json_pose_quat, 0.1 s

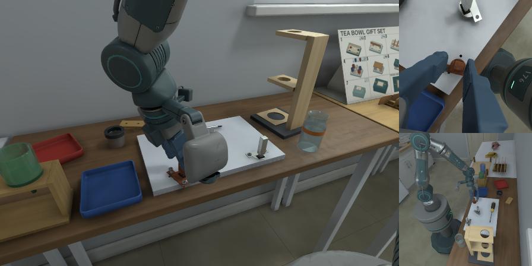R 429 45 67, 7 -31 -95, -98 -21 -1, 32. Base. Camera 88 210 378, 73 -43 -53, -50 -86 1
{"arm": {"position": [0.429, 0.045, 0.067], "rotation": [0.101, 0.766, -0.622, 0.129], "gripper": 0.032}, "base": [0.000, 0.000, 0.000]}

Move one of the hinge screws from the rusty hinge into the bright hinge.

{"arm": {"position": [0.431, 0.050, 0.099], "rotation": [0.094, 0.737, -0.659, 0.118], "gripper": 0.020}}
